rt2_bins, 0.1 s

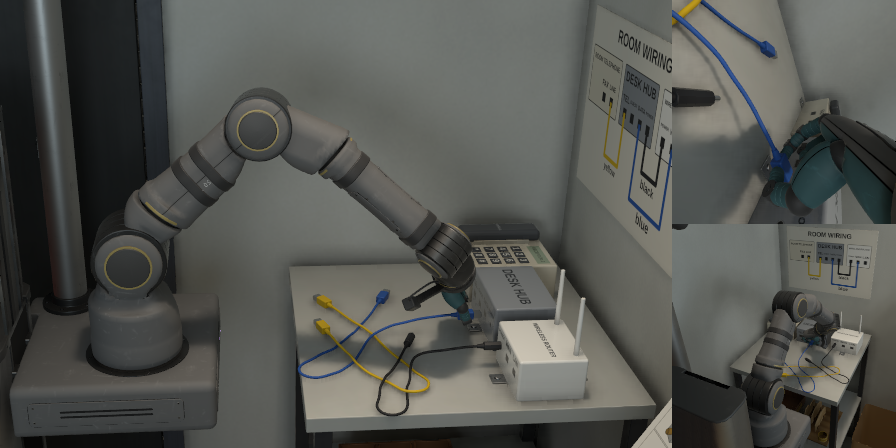R 569 71 31, 44 4 -90, -1 100 4, 5, tips 16 26 90, 16 50 92, 6 38 52. Base. Camera 220 -1265 767, 9 92 -39, 100 -9 2

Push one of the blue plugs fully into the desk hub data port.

0 130 129 128 128 128 128 255 128 128 128 128 128 128 128 128 128 128 128 128
